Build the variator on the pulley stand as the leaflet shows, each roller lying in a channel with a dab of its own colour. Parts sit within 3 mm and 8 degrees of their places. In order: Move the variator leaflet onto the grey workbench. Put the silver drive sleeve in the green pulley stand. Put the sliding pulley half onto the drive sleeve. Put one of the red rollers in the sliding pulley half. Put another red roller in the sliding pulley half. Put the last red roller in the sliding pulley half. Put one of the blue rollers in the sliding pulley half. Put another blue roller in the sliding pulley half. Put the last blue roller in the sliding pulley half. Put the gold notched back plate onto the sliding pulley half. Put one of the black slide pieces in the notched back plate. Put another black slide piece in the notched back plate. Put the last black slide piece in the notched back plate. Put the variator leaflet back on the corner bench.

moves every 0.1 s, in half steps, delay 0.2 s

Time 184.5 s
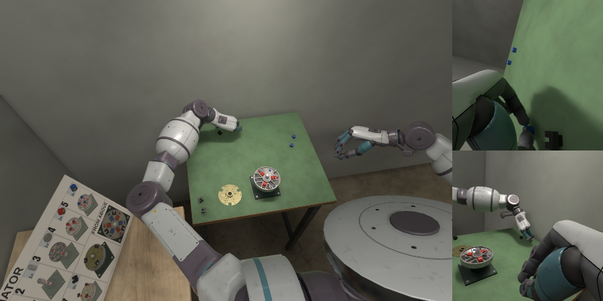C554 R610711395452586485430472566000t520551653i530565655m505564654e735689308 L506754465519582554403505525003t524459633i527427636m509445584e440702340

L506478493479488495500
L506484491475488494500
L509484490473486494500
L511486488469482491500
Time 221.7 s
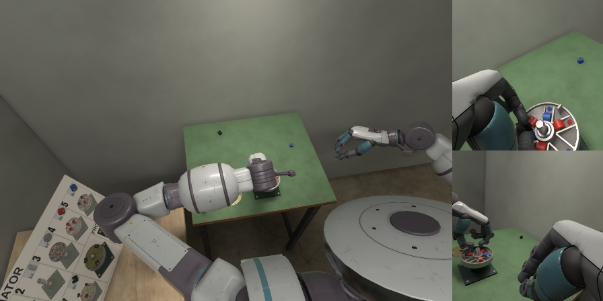C554 R610711395452586485430472566000t520551653i530565654m505564654e735689308 L535736386514599502521499402004t524460633i527425635m509445590e423692325

hold
hold
L500500500
Lt500501500i499499500
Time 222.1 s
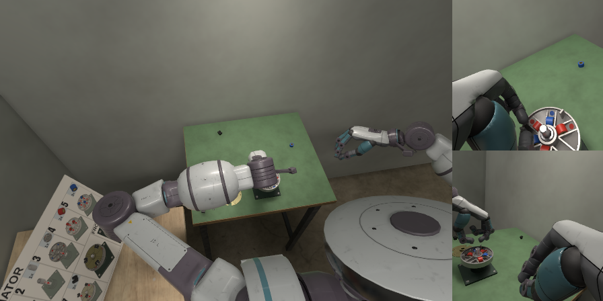C554 R610711395452586485430472566000t520551653i530565654m505564654e735689308 L535732386514599502521499402004t524459633i527425635m509445593e423690325

L503486503502504502500t500504500i499495500
L510468509501508506500t500507500i499493500
L527460527500516516500e533468555
L543464547502524527500e555462580
L558478569505532534500e575462595
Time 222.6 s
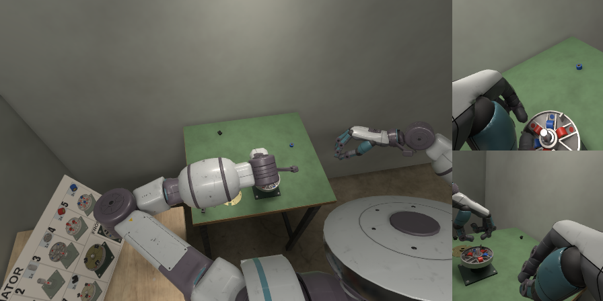C554 R610711395452586485430472566000t520551653i530565654m505564654e735689308 L536728387511599502518500402011t524464633i526419635m509445593e424689327

L568494579506538538500e581466594
L573508584508542539500
L573516586510546537500
L571528584513546534500
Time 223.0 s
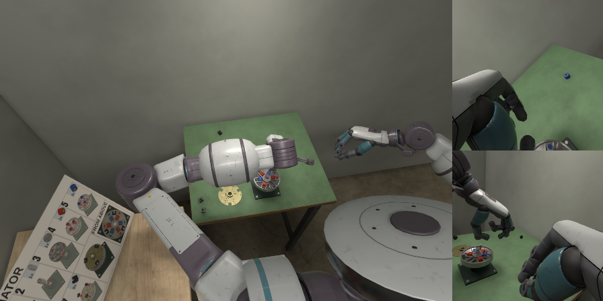C554 R610711395452586485430473566000t520551653i530565654m505564654e735689308 L547725401487599504494503400014t524466633i526418635m509445593e437682344

L571534584516546530500e570488551
L571540582516544528500e565488546
L570544582517544526500e561494539
L563550574515542522500e555506529
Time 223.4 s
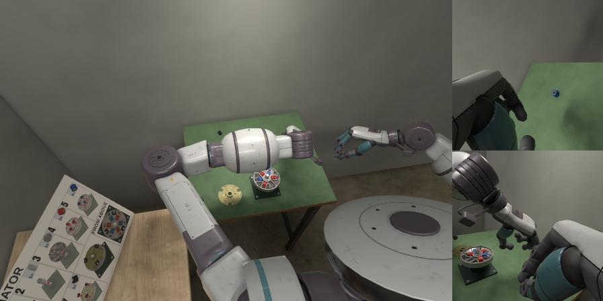C554 R610711395452586485430473566000t520551653i530565654m505564654e735689308 L560730418467593519462505408014t524466633i526418635m509445593e453678358

L556552568514540518500e548508523
L545552555511532513500e537512517
L535550543510526510500e528520511
L524542530507518506500e518522504
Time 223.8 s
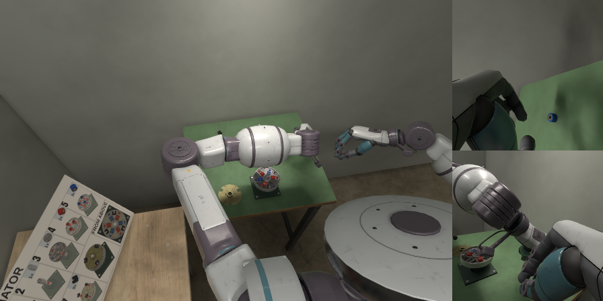C554 R610711395452586485430473566000t520551653i530565654m505564654e735689308 L573740434461584537437505422014t524466633i526418635m509445593e466677365

L512540519503510503500e508522500
L504528509e500516498
L502512502500502498500
hold
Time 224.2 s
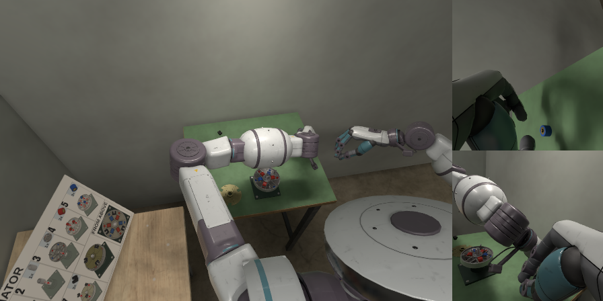C554 R610711395452586485430472566000t520551653i530565654m505564654e735689308 L577748440461581544430504429014t524466633i526418635m509445593e471681367

hold
hold
L498510500t500498500i500502500
L498520500t500498499i500502499
L498524500t500499500i500501500
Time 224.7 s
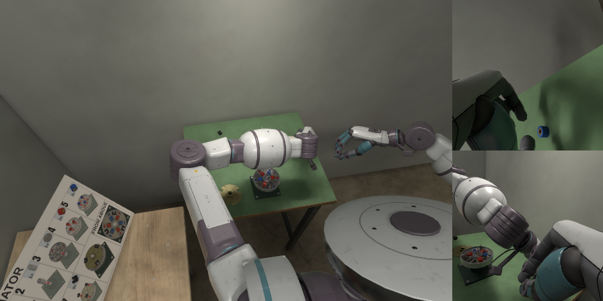C554 R610711395452586485430472566000t520551653i530565654m505564654e735689308 L577749440462581544429505430014t524466633i526418635m509445593e471682367

L500522498t500498499i500502499
L500520498t501495499i501505499m500500497
L500518500t501492497i501508497m500501496
L500512502t500502501i500499501m500500501
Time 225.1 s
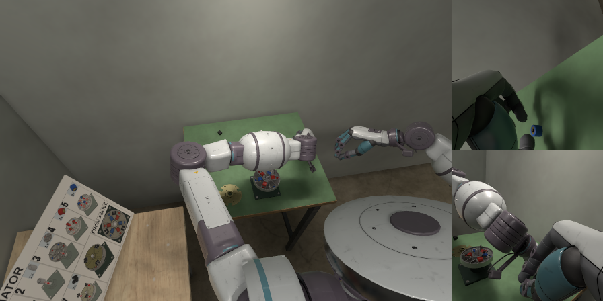C554 R610711395452586485430472566000t520551653i530565654m505564654e735689308 L577752440462581544429505430012t524464633i526419635m509445593e471684366

L500508500t499503502
Lt499505502
hold
hold
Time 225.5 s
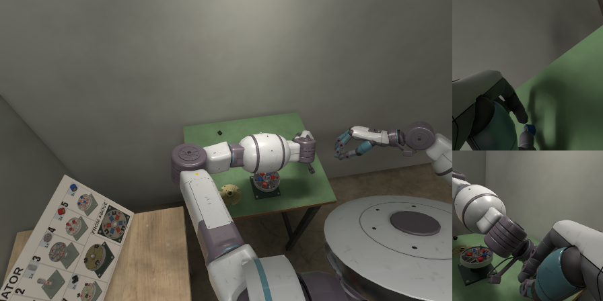C554 R610711395452586485430472566000t520551653i530565654m505564654e735689308 L577755440462581544429505430008t524462633i526422635m509446592e471686366

L502502500t500495500i500504500
L502504500i500505500
Lt500495500
Li500505500
Lt500498500i500505500
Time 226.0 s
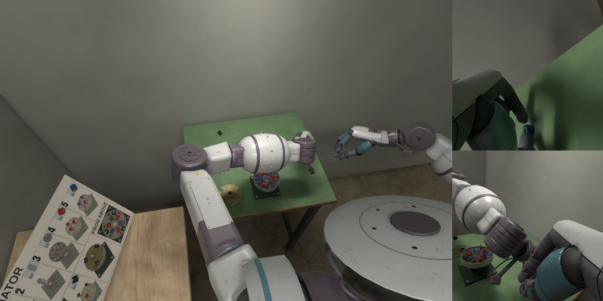C554 R610711395452586485430472566000t520551653i530565654m505564654e735689308 L577756440462581544429505430006t524460633i526423635m509445593e471687366

Lt500498500i500505500
Lt500501499i500501499m500500499
Lt501499498i501502498m500500496
hold
Rt501503500i500497500 Lt501496499i501504499m500500496
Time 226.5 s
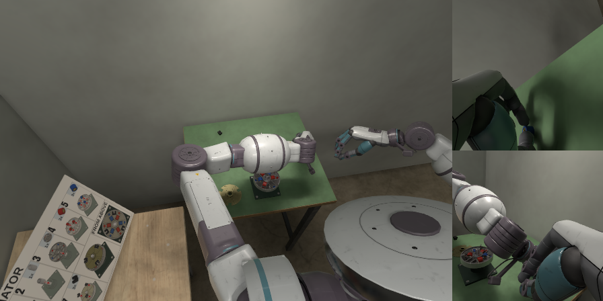C554 R610711395452586485430472566000t520551653i530565654m505564654e735689308 L577756440462581544429505430003t524459634i527427636m509445593e471687366

Lt500496499m500500496
Ri499496499 Lm500500496
Rt501502500i499497499 Lm500500496
Rt501501499i500499499 Lm500500497
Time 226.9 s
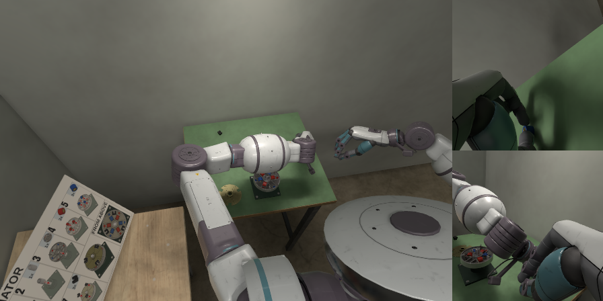C554 R610711395452586485430472566000t520551653i530565655m505564654e735689308 L577756440462581544429505430003t524459633i527427636m509445588e471687366

Rt501501499
hold
Rt501503499i500497499
Rt501504499
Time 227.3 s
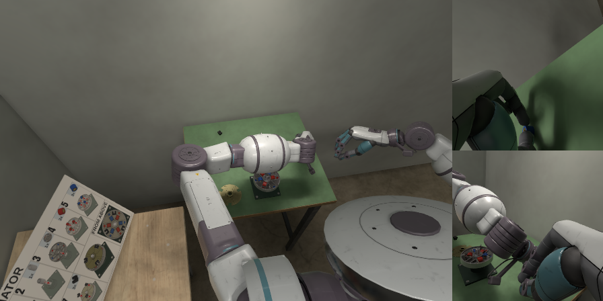C554 R610711395452586485430472566000t520551653i530565655m505564654e735689308 L577756440462581544429505430003t524459633i527427636m509445584e471687366

L500500500
Ri499497499 L496494499
L492486498500500498500e488488497
Rt501503499 L485480494497498493500e477486493
Ri500497499 L477478491494496488500e466488486
Rt501502499 L470480489493496484500
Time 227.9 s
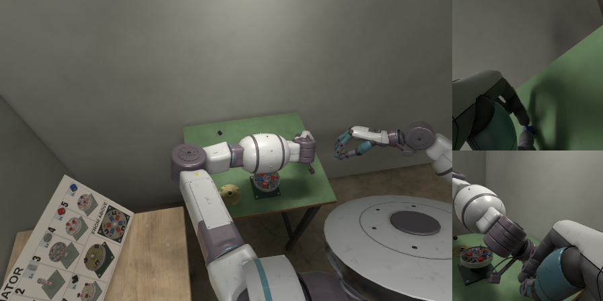C554 R610711395452586485430472566000t520551653i530565655m505564654e735689308 L576755439462581544429505430003t524459633i527427636m509445583e470686366

L466482488492494482500
L460486489489490477500
Ri500498499 L458488486488488473500
L452490487486486470500e438510459
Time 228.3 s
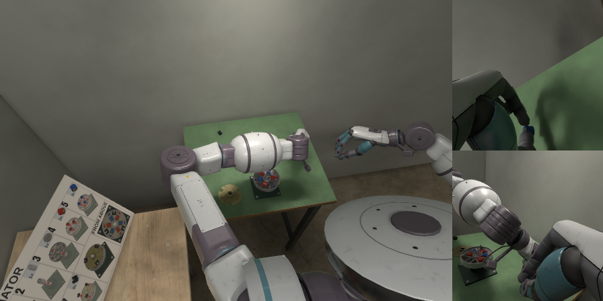C554 R610711395452586485430472566000t520551652i530565655m505564654e735689308 L571751437469586540432509427003t524459633i527427636m509445583e462685362

L450494484485484468500e438510455
L448492486485480466500
L448496486484476463500
L445500487482474461500
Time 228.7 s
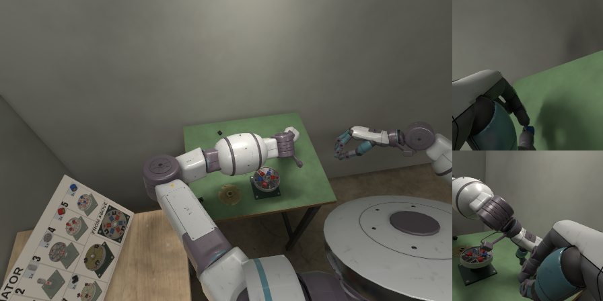C554 R610711395452586485430472566000t520551652i530565655m505564654e735689308 L563749434484594529442515420003t524459633i527427636m509445583e450687354

L445500489481472459500
L447500490483472459500e446522440
L451504491485472460500e452522442
L456504494486474462500
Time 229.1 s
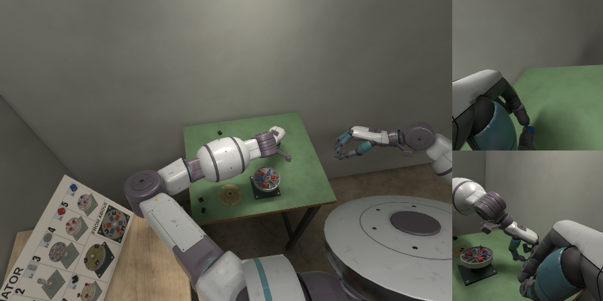C554 R610711395452586485430472566000t520551652i530565655m505564654e735689308 L553749431506598517462518409003t524459633i527427636m509445583e438692342

L460504497486474464500
L464506498485476466500
L467508499487478468500
L471508502489480469500
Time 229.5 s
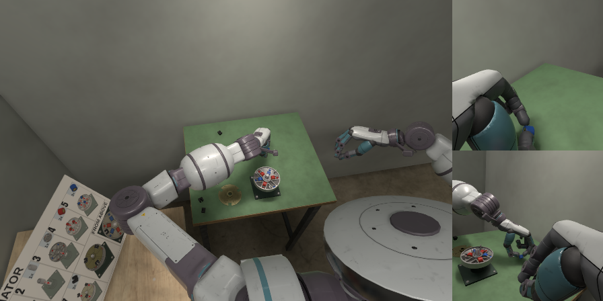C554 R610711395452586485430472566000t520551652i530565655m505564654e735689308 L545749429530595510484515402003t524459633i527427636m509445583e429697331

L475506502490482471500
L477508503490482473500e484514470
L479508501492484473500e486512472
L483508504493486476500t501497499i500504497
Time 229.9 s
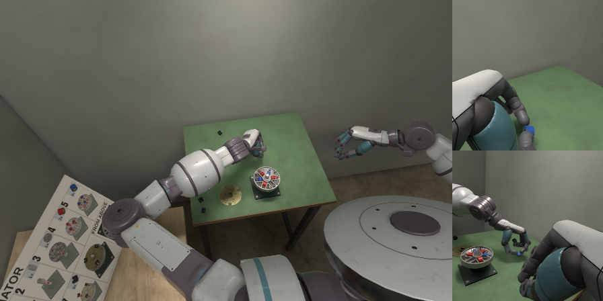C554 R610711395452586485430472566000t520551652i530565655m505564654e735689308 L540750429549587508501508400003t524459633i527427636m509445583e425701323

L483510504493488478500
L487510505494490480500
L488512506494492480500
L491512504496494483500
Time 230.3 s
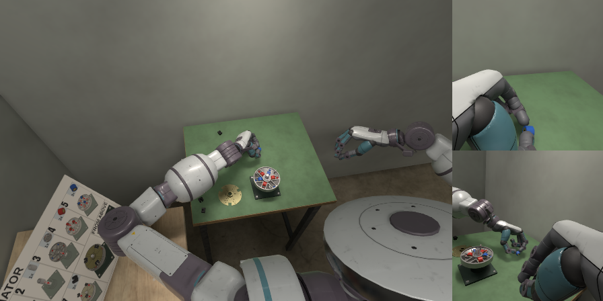C554 R610711395452586485430472566000t520551652i530565655m505564654e735689308 L536751429562578509512502401003t525460633i527427635m509445583e423704318

L491514504495494485500
L491516504496494489500
L493516505498496491500
L496514501499498494500
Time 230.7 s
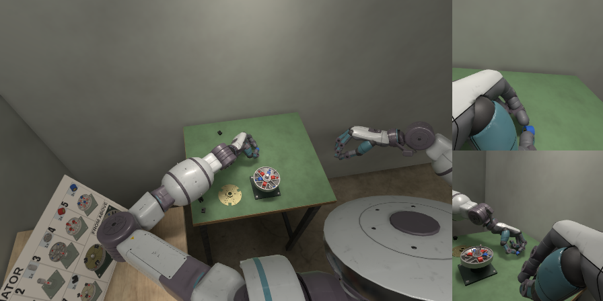C554 R610711395452586485430472566000t520551652i530565655m505564654e735689308 L535754430571570510517496402003t525460634i527427635m509445583e422707315

L496512499
hold
hold
hold
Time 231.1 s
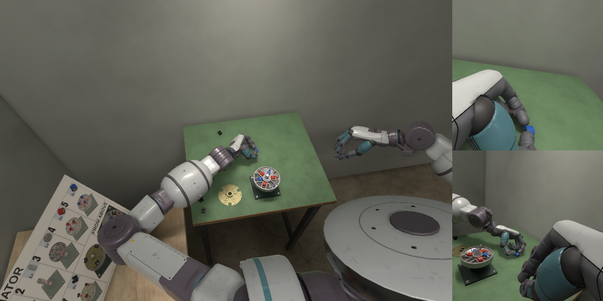C554 R610711395452586485430472566000t520551652i530565655m505564654e735689308 L534756431574567510519494402003t525460634i527427635m509445583e422709314

Lt500497499i501503499
Lt500499500i500501500
Lt500501500i500499500
hold
Lt500502500i500498500
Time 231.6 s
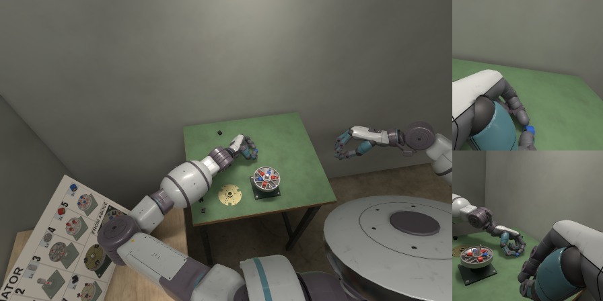C554 R610711395452586485430472566000t520551652i530565655m505564654e735689308 L533757431574567510519494402003t525460634i527427636m509445583e422709313

Lt500503500i499495500m500500503
Lt500505500i499493500m500501506
Lt499503500m500500507
Lm500500506
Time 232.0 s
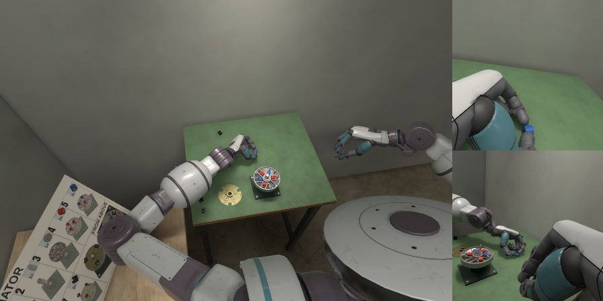C554 R610711395452586485430472566000t520551652i530565655m505564654e735689308 L533757431574567510519494402006t525462634i527425635m509445584e422709314

hold
hold
Lm500500501
L500498500
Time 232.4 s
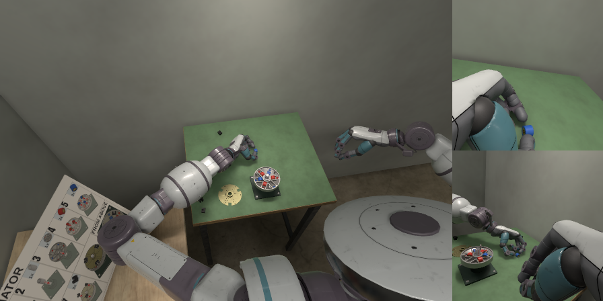C554 R610711395452586485430472566000t520551652i530565655m505564654e735689308 L533757431574567510519494402012t524464634i526419635m509446592e422709314

L500494500
L500490500500502500500
L502488502501510506500
L503488503503520513500
L505488505506532520500
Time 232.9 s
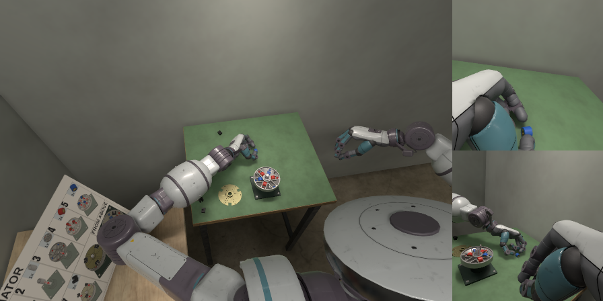C554 R610711395452586485430472566000t520551652i530565655m505564654e735689308 L533755431574567510518494402012t524465634i526419635m509446593e422708314

L503492507507542524500
L502492509509550525500e507426551
L500494508511554523500e515442551
L500492508512556521500
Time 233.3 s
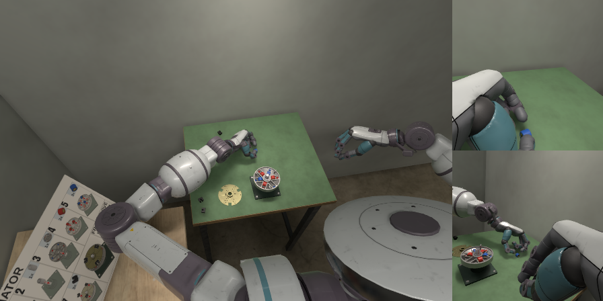C554 R610711395452586485430472566000t520551652i530565655m505564654e735689308 L534754431564577496495499400012t524465634i526419635m509446593e422699320

L503494507512558521500
L503492507514562520500
L503492507514564518500
L503492507513566515500
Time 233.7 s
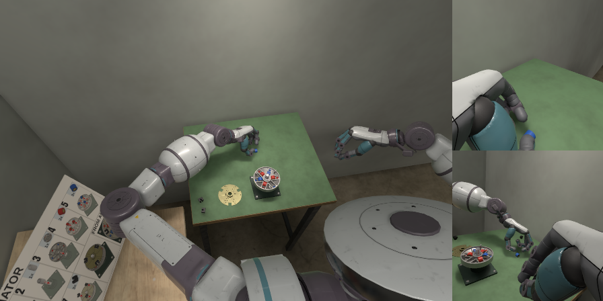C554 R610711395452586485430472566000t520551652i530565655m505564654e735689308 L533753432547586481457504410012t524465634i526419635m509446593e426692329

L505490505511566515500e551502555
L505492503509564514500e553492557
L505490503509560512500e553486557
L505492505508552512500
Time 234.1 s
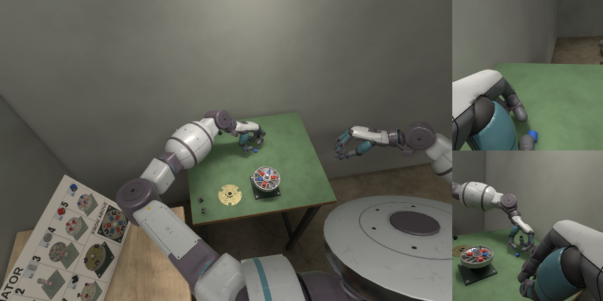C554 R610711395452586485430472566000t520551652i530565655m505564654e735689308 L533751432527592472421505439012t524465634i526419635m509446593e435694338

L503494505506544512500
L503498503502536511500
L503500505500526508500
L503502505501516506500
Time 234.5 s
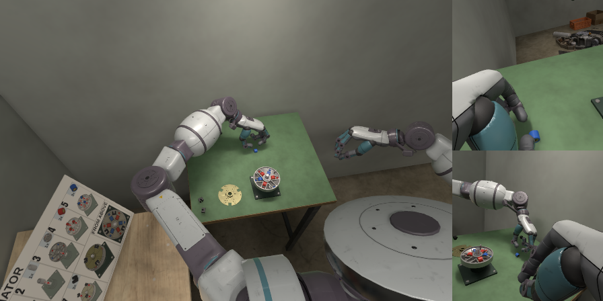C554 R610711395452586485430472566000t520551652i530565655m505564654e735689308 L533750433510595470405501469012t524465634i526419635m509446593e444692348

hold
hold
L500500500500500500500
L500500500
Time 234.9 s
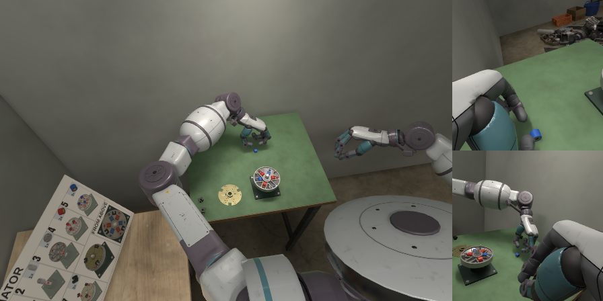C554 R610711395452586485430472566000t520551652i530565655m505564654e735689308 L533750434504595469402497479012t524465634i526419635m509446593e449691353

L500502498
L502510492500494500500t501498499i501503499m500500499
L503518486500490500500t500499500i500501500m500500501
L503522488500490500500t500498499i500502499m500500499
L502518492500494500500t500499500i500499500m500500501
